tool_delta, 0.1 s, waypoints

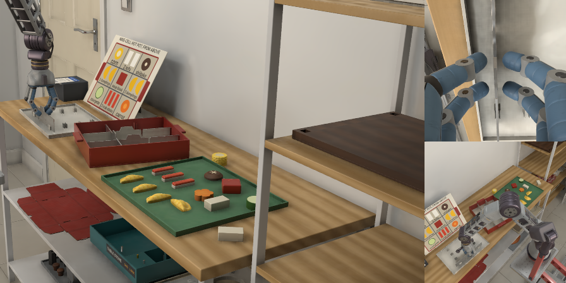R -577 606 2109, 0 100 0, 85 0 52, 15, tips 18 -16 147, 18 16 147, -18 16 147, -18 -15 147. Base. Camera 657, 1 31 95, 100 -4 0

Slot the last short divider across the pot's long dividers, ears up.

R500500500500499501491t500505500i500495500m500495500r500506500
